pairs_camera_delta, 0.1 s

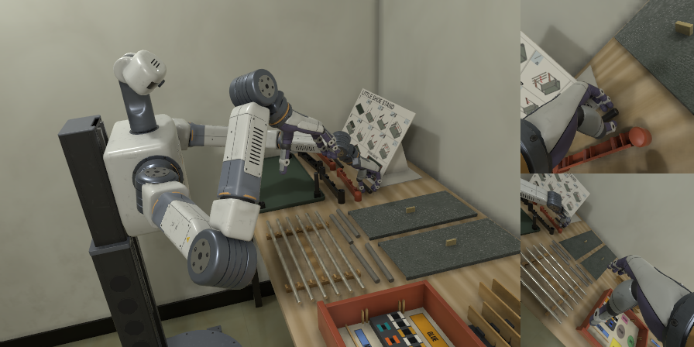R 101 -29 953, 16 87 46, 86 -35 37, 96, tips 15 -12 123, 21 106 124, 4 106 125, -13 107 122, -28 104 102. L 399 54 1568, 10 87 49, -97 20 -15, 26, tips 15 -26 125, 24 -67 125, 7 -67 125, -10 -40 66, -21 -39 60. Base. Camera 1572, -11 -90 -42

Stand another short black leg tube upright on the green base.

R: position x=+1 y=+0 z=+0 | L: position x=+0 y=+2 z=+1 rotation rx=+0.0 ry=+0.0 rz=+0.1 grip=-7 thumb thumb_x=+0 thumb_y=-6 thumb_z=+0 index index_x=+0 index_y=+5 index_z=+0 middle middle_x=+0 middle_y=+5 middle_z=+0 ring ring_x=+0 ring_y=+0 ring_z=+0 little little_x=+0 little_y=+0 little_z=+0 | base forward=+0 left=+0 turn_left=+0.0
